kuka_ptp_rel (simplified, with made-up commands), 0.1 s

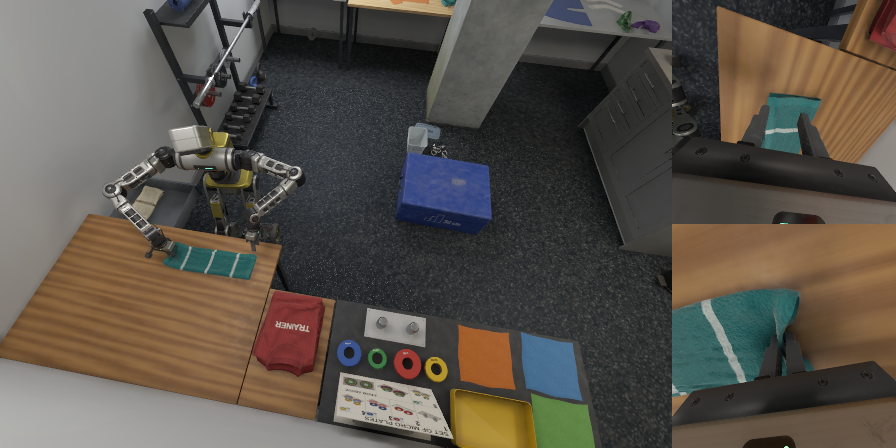R joints 87 45 -107 96 -97 65 -119, 481 -209 838, 11 5 -99, -15 -99 -7, 7. L joints 110 67 -118 118 -102 61 -44, 456 273 941, 37 -8 -93, 92 -12 37, 40. Torso joints 399. Base. Camera 1093 687 2361, -49 1 -87, -3 100 2

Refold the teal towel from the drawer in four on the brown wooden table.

R: GRIP(7.3)
